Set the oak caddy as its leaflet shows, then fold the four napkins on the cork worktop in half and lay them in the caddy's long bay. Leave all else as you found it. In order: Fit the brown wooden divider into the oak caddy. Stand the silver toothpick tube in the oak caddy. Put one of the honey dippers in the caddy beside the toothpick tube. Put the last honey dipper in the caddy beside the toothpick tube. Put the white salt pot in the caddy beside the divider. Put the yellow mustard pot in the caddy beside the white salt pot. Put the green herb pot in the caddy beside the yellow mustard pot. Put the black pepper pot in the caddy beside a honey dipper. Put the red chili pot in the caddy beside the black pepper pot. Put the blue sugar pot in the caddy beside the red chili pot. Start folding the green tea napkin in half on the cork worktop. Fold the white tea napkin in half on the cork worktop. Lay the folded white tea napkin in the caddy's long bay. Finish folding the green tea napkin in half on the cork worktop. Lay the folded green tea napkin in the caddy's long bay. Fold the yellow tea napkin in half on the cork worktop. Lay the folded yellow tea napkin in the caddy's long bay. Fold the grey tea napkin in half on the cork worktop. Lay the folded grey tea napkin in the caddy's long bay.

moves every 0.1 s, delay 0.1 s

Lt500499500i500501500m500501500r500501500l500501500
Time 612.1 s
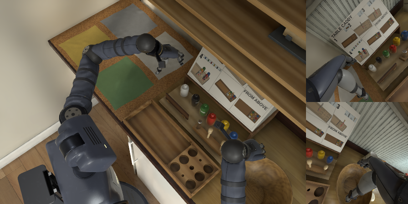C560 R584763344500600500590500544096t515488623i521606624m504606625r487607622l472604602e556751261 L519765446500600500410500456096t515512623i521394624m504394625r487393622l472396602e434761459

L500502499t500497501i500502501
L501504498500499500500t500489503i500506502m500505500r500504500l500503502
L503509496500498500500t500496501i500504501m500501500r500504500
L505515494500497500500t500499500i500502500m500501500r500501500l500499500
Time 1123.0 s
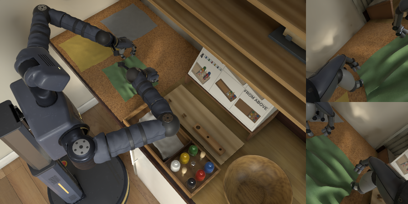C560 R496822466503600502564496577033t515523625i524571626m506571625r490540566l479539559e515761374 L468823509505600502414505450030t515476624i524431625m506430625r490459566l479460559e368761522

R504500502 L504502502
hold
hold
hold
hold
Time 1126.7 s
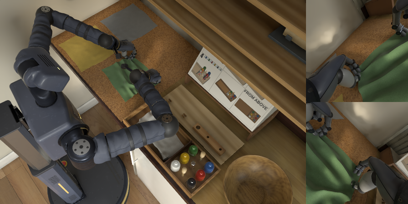C560 R498828467503600502564497577022t515526624i524563625m506563624r490540565l479539559e515765375 L469829510504600503414505450000t516456620i522442624m506443623r490460560l479460555e371763522

R503504503t501505499i499500500m499500500r500500501 L503501502i499507498m500506498r500499497l500499498
R504504503t502512497i499497499m500497499r500501499l500500499 L503501502t501490496l500499498
R503504502501500499500t501501500i500496500m500496500r500500501l500500501 L503501502t501489496i499508498l500499498
R503504503i501498501m500497501r500500501 L503501502500500499500m499506498r500499499
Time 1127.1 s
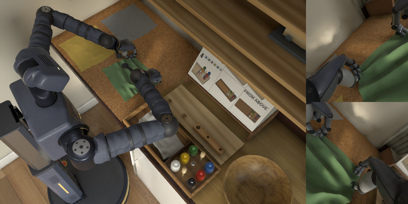C560 R499828468502600503564496577018t515528624i523560624m506561624r490540565l478539559e515765375 L469829510504600503413505450000t516456621i523442624m506445623r490459557l478459552e371763522

R503504503i501498501m500497501 L503501502t501488495i499508497l500499499
R503504502i500496500m500496500 L503502502t502487495i498509497m499507497r499499499
R503504501501500499500i500495500m500495500 L503502502501499500500r499499499
R503504502i500495500m500496500 L503501502r500499499
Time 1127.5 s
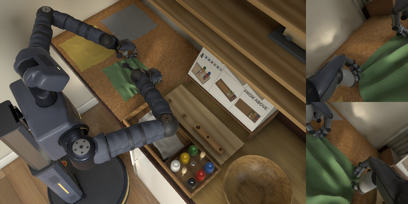C560 R499828469503600504564495577017t515524624i524557625m506556625r490540566l478539560e515765375 L470829511505600503414506450000t515456621i523443624m505446623r490458556l478458551e372764522

R503505502i500495500m500496500 L503501502501500499500i499509497
R503505503501500499500i500494500m500495500 L503502502m500507497r500499500
R503505502i500494499m500495500 L503502502500500499500
R503505502i500495499m500495500 L503501502t502486494i498509497
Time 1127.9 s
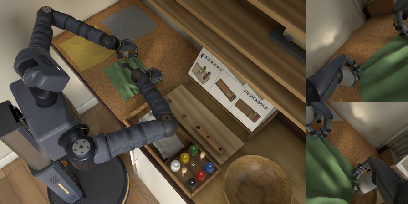C560 R500828470504600505564494577015t514521625i524551626m506552625r490540566l478539560e515765375 L471829511506600504414507450000t515455621i524443625m505446623r490457556l478458551e372764522

R504505502501501499500t501510499i499498499m500499499r500500499l501500499 L503501502500500499500
Rt502519496i498496498m499496497r500500497l501500497 Lm500507497
Rt501511499i500499500m500498500r500500499l500500499 Li498510496
Rt502516496i499496498m500495498r500500499l500500499
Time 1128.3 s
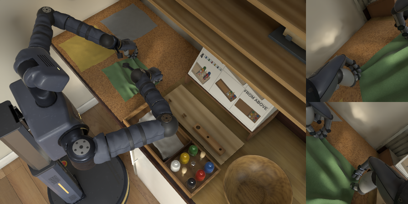C560 R500828470505600506564493576003t515528624i522545624m506546623r490540565l479539558e514765376 L472829511508600504414509450000t515456621i524443625m506446624r490457556l478458551e372764522

Rt502519494i498492497m499492496r500500497l500500498
Rt502523493i497491496m499491495 L501502501
R501503501i497493497r500500497l501501497
Rt502517494i496495497r500500497
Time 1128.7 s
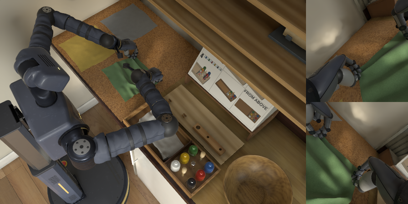C560 R501829470505600506564492576000t515535622i524542623m505541622r490540562l479539556e514766376 L472829512508600504414509450000t515456622i524444625m506446624r490457556l478458551e372764522

Rt502517494l501501498
Ri497493496r500501497l500501498
Rr500500498
R502501501t502514496i501494497m500498498r499500500l501500500
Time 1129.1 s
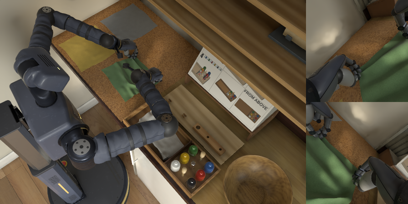C560 R501829470505600506564492576000t515536622i519545623m505541622r490541559l479541553e514766376 L472829512508600504414509450000t515456622i524444625m506446624r490457556l478458551e372764522

R502500500499500500500t501507500i504502501m501507502r500499503l500500502 L501501501
R501498500t500501502i504510502m501514503r500500506l500499505 L501500501500500501500
R500495500499500501500t500498502i502515503m501514503l500500504 L500500500
R499494500499500502500t500496501i501509500m501511501 L500499500500500501500
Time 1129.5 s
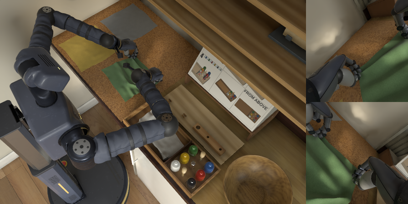C560 R501828470505600505564493576000t515538624i523552625m505551624r490540563l478540557e514765376 L472829512507600504414508450000t515456622i524444625m506446624r490457556l478458551e372764522

R500493500498500501500m501505501r500500502l500500502 L499498500
R500494500t500496500i500502499m501504500r500500502
R500495500499500501500i500503500m500503500 L499499500
R500497500t500496500i500504500m500504500l500499501 L500499500499500501500
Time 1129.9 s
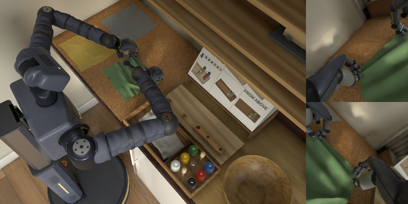C560 R501826470503600503564496577011t515534624i524559625m506559625r490540566l478540559e514763376 L472828512506600504414507450000t515456622i524444625m506446624r490457556l478458551e372764522

R501498501499500501500 L500498500
R500499501t500496500i500504500m500504500l501499500 Le502496500
R500499501499500501500
R500499501t500496500i500504500m500504500
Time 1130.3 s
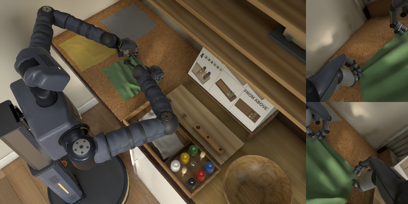C560 R501825471502600502564497577018t515530624i524563625m506563625r490540566l478539560e514763376 L471828512505600503414506450000t515456622i524444625m506446624r490457556l478458551e372763522

R501499501499500501500 L500499499
R501499501t500496500i500504500m500504500 L500499499500500501500
R501499501 L500499500
R500499501499500501500t500497500i500503500m500503500
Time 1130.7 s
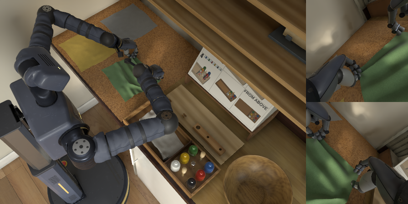C560 R501824471501600500564499577026t515526624i524567625m506567625r490540566l479539560e514762377 L471827512505600503414506450000t515456622i524444625m506446624r490457556l478458551e372762522

R500499500
R500499500
hold
hold
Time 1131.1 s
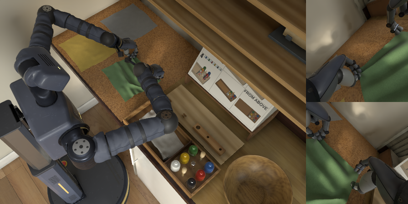C560 R501824471500600499564501577032t515524624i524570625m506570625r490540566l479539560e514762377 L471827512505600503414505450000t515456622i524444625m506446624r490457556l478458551e372762522

R500501500
hold
R499503501
R499504502501500499500
R499504502
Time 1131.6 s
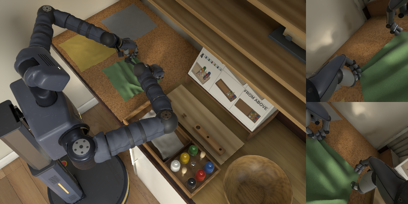C560 R501825472500600500564500577032t515524624i524570625m506570625r490540566l479539560e514762378 L471827512505600503414505450000t515456622i524444625m506446624r490457556l478458551e372762522

R498504502
R499505502
R499505501
R499504500501500499500
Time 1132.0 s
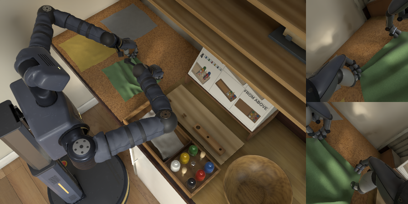C560 R501827473501600500564499577032t515524624i524570625m506570625r490540566l479539560e513763379 L471827512505600503414505450000t515456622i524444625m506446624r490457556l478458551e372762522

R500504500
R500503500
R500503500
hold
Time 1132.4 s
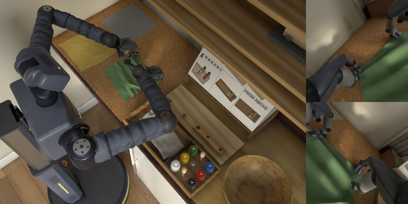C560 R501828473501600501564498577032t514524624i524570625m506570625r490540566l479539560e513765379 L471827512505600503414505450000t515456622i524444625m506446624r490457556l478458551e372762522

R500502499t501500500
Rt501504500m500499500
Rt501510499i500497500m500496499r500500498l500500499
R500502500t502516497i499494499m500493498r500500497l500500497
Rt502518495i499492498m500492497l501500497
Rt502516495i499492498m500493498r500500497
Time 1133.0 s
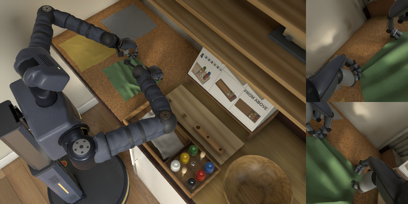C560 R500828472501600501564498577022t515530624i523567625m506566624r490540565l479539558e513765379 L471827512505600503414505450000t515456622i524444625m506446624r490457556l478458551e372762522

Rt500506498i500496499r500500497l501501497
Rt500506498i500495499m500496499
Rt500503500i500497500m500497500r500500497l500500498
R500501500t500507498i500495499m499495499r500500497l500500498
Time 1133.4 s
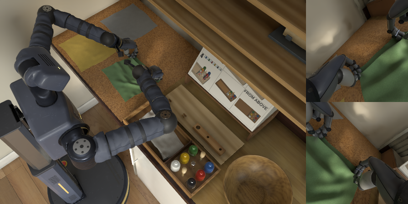C560 R500829473501600501564498577000t517545619i523559623m506559622r490540561l479540554e513765379 L471827512505600503414505450000t515456622i524444625m506446624r490457556l478458551e372762522

R501501501l500500498
R502501501t500508497i499494498m500494498r500501498l500501498
R502500501t501507498i499494499m500495499
R502501502t501508497m500495499r499501499l500501499
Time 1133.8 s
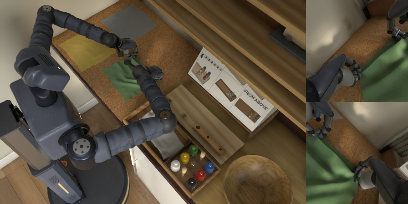C560 R501829473501600501564498577000t516545620i523559623m506558623r490540558l479540552e513765379 L471827512505600503414505450000t515456622i524444625m506446624r490457556l478458551e372762522

R502501502t501509496i499492498m500494498r499501499l500501499
R502501501t501511496m500493498
R502501502501500500500i499492497r500501499
R502501502r500501499
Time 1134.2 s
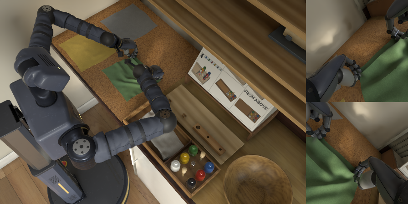C560 R501829474501600501564498577000t516545621i523558624m506556623r490541557l478541551e513765379 L471827512505600503414505450000t515456622i524444625m506446624r490457556l478458551e372762522

R502501502t501512495i499491497m499493497r500502499
R502501502500500499500
R502501502
R503501502501500499500t501513494i498491497
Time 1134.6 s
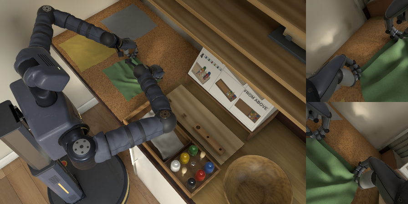C560 R502829475502600502564497577000t516545621i524558624m506555624r490543556l478541551e513765380 L471827512505600503414505450000t515456622i524444625m506446624r490457556l478458551e372762522

hold
R503502501
R503502502501500499500
Rm500493497
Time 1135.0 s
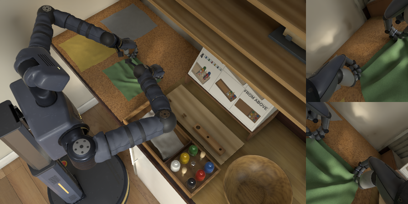C560 R503829475503600503564496577000t516545621i524558624m506555624r490543556l478541551e513765380 L471827512505600503414505450000t515456622i524444625m506446624r490457556l478458551e372762522

Ri498491497 L501500500
hold
Rt502514494
hold
R501501500m499493496
R501500500i498491497 L501499501
R501497501 L501497501
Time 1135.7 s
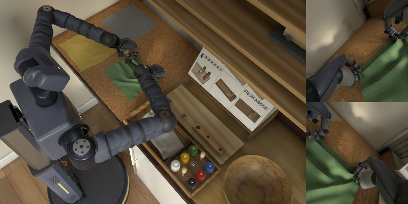C560 R503829476503600504564495577000t516544621i523557625m506555624r490543556l478541551e513765380 L471827512505600503414505450000t515456622i524444625m506446624r490457556l478458551e372762522

R501494501 L501495501
R501491501501500499500 L501493501
R501488500 L501491501500500499500
R501486501501500499500 L501489501
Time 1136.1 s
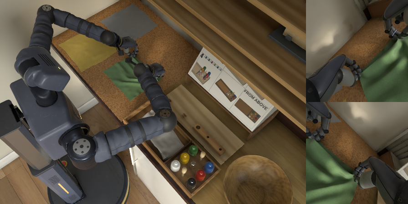C560 R503825476504600504564494576000t516545621i523557625m505554623r490543556l478541551e513763379 L472824512505600503414506449000t515456622i524444625m506446624r490457556l478458551e372761522

R501484502501500499500 L502487501501500499500
R502482503502500499500 L504483502501500498500
R504480504502500499500 L505481503501500498500
R505478504502499498500 L505479504501500498500
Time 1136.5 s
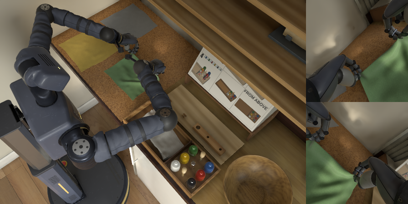C560 R504818477506600507564491576000t516545621i523557625m505554623r490543556l478541551e513760379 L473817513507600504414508450000t515456622i524444625m506446624r490457556l478458551e371760522

R506476505502499498500 L507476505502500498500
R508474507502500498500 L508474507502500498500
R509473508502500498500 L509473508502500497500e501490500
R510472509503500498500 L511472509501500497500e502489500
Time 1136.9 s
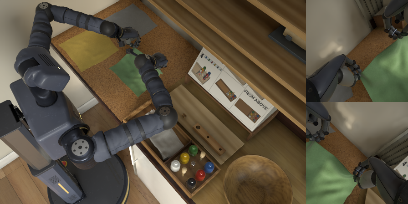C560 R508807480509599510563487576000t516545621i523557625m505554623r490543556l478541551e513754379 L477807516511599507414513450000t515456622i524444625m506446624r490457556l478458551e372756522

R511472509503500498500 L511472509502500497500e503491500
R512472509503500498500t502514494 L511472509502500497500e504493500
R512472509503500498500 L512472510502500497500e506490499
R513473510503500498500i499490496 L513473511502500497500
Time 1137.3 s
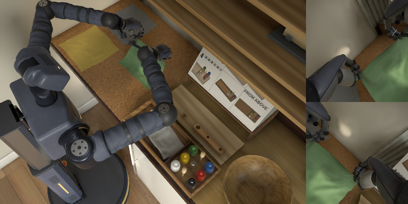C560 R513795484512598514563482576000t516545621i523557625m505554623r490543556l478541551e512749380 L482795520515598509415518450000t515456622i524444625m506446624r490457556l478458551e374752522

R514474511502500497500 L514473511502500497500
R515473512503500497500m500493497 L515474512501500497500
R514475513503500498500 L515475512501500497500
R515475513503500498500t502514494 L515475513502500497500
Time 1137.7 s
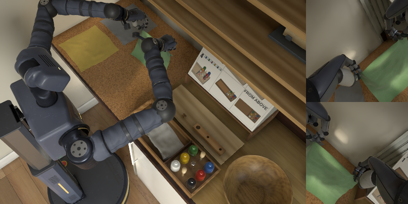C560 R519783490515597518562477575000t516545621i524557625m505554624r490543556l478541551e510746382 L488783526519597511416522451000t515456622i524444625m506446624r490457556l478458551e378749521

R515475512502500498500 L515475513502500497500
R515477512502500498500 L515477512502500497500
R515480512503500498500 L514480512502500497500
R514484511 L514484512
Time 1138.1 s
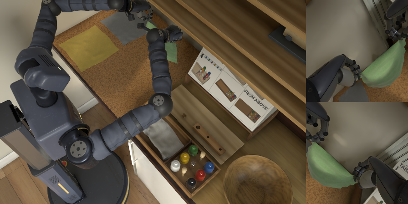C560 R526774495517596521561473574000t516545622i524557625m505554624r490543556l478541551e507742386 L495773531523596514417527452000t515456622i524444625m506446624r490457556l478458551e384747521

R514488511502501498500 L514488511501500498500
R512491511502500498500 L513491510501500498500t502485494
R511494509502500498500 L510494509501500498500e508496499
R508495506 L507495507m499508497e505496499
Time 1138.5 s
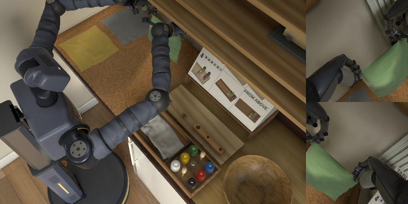C560 R531770500519595523561470574000t516545622i524557625m505554624r490543556l478541551e505742390 L500769535525596515417529452000t515455622i524444625m506446624r490457556l478458551e387746520

R505497504 L505497505501500499500m499508496e504497499
R503498502 L503498502
hold
hold
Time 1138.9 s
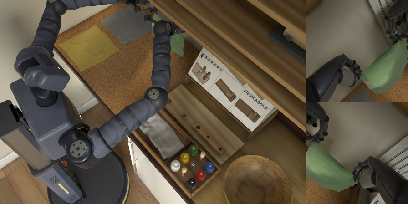C560 R533768501520595523561469573000t516545622i524557625m505554624r490543556l478541551e504742392 L502768537526595515418530452000t515455622i524444625m505446624r490457556l478458551e389744520

R499500500 L500500500
L500500500
hold
hold
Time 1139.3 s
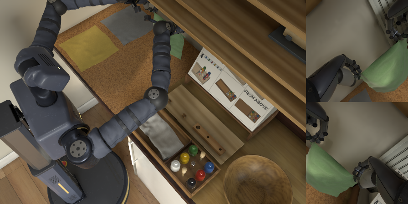C560 R533768501520595524561469573000t516545622i524557625m505554624r490543556l478541551e504741392 L502768537526595515418531452000t515455622i524444625m505446624r490457556l478458551e389744519

hold
hold
hold
hold
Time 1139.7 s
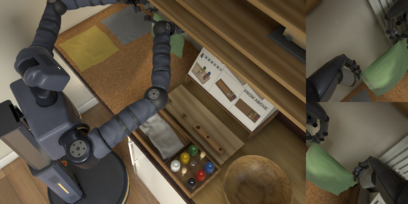C560 R533769501520595524561469573000t516545622i524557625m505554624r490543556l478541551e504742392 L502768537526595515418531452000t515455622i524444625m505446624r490457556l478458551e389744519

hold
hold
hold
hold
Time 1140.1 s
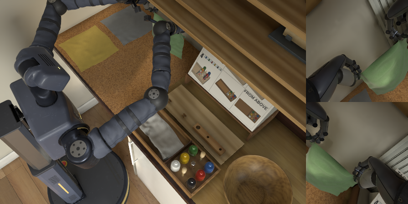C560 R533769501520595524561469573000t516545622i524557625m505554624r490543556l478541551e504742392 L502768537526595515418531452000t515455622i524444625m505446624r490457556l478458551e389744519

hold
hold
hold
hold
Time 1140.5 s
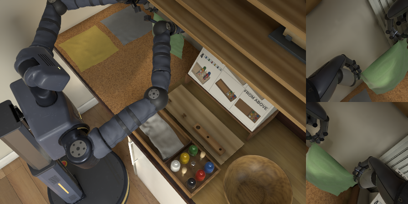C560 R533769501520595524561469573000t516545622i524557625m505554624r490543556l478541551e504742392 L502768537526595515418531452000t515455622i524444625m505446624r490457556l478458551e389744520

hold
hold
hold
hold
R499502499 L499502499
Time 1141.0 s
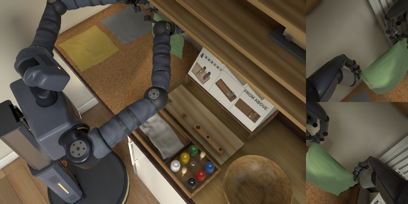C560 R533769501520595524561469573000t516545622i524557625m505554624r490543556l478541551e504742392 L502768537526595515418531452000t515455622i524444625m505446624r490457556l478458551e389744519

R498504498 L498504498
R497508497 L497508497
R495511496 L495511496
R494515494 L493515494
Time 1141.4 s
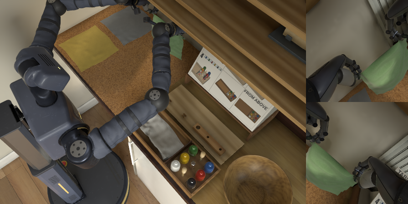C560 R531772500520595524561469573000t516545622i524557625m505554624r490543556l478541551e505743390 L501772536526595516418531452000t515455622i524444625m505446624r490457556l478458551e388746520

R493516493 L492516493
R490517492 L491516492
R489516491 L490516491
R489516490 L489516490
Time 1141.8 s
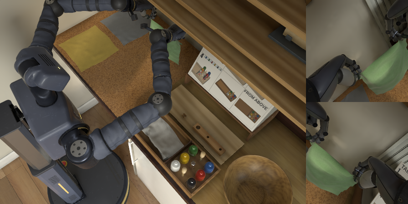C560 R528779497520595524561469573000t516545622i524557625m505554624r490543556l478541551e508745386 L497779533526595516418531452000t515455622i524444625m505446624r490457556l478458551e383749521

R488515490 L488515489
R486514489 L486515488
R485514488 L485514487
R485514487 L485513487
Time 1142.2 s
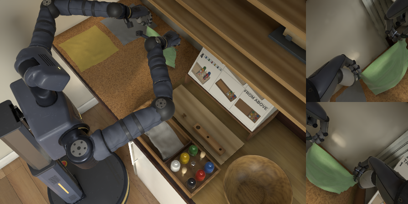C560 R523784493520595524561469573000t516545622i524557625m505554624r490543556l478541551e510746383 L492784529527595516418531452000t515455622i524444625m505446624r490457556l478458551e380751521

R485514486 L485513487
R485513487e505508491 L484514487e487502500
R484513487 L484514487
R484513487499500501500 L485513487499500501500
